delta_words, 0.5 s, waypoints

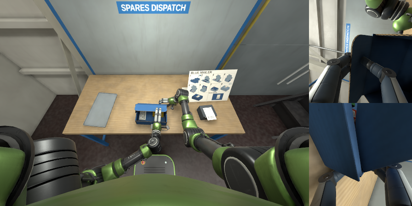R 62 817 498, -85 53 9, -52 -85 5, 26, tips 0 -22 145, 12 21 147, -12 21 147. L 28 638 341, 10 -29 95, 3 96 29, 0, tips 0 8 144, 12 -9 146, -12 -8 146. Base. Head 0 58. Camera 1668, 0 85 53, 100 0 0

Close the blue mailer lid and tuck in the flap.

R right 0 close 1t500500500i500500499m500500500 L right 3 down 60 away 2 tipaway 14 cw 2 tipright 1t500481491i500519490m500521489 B500500500
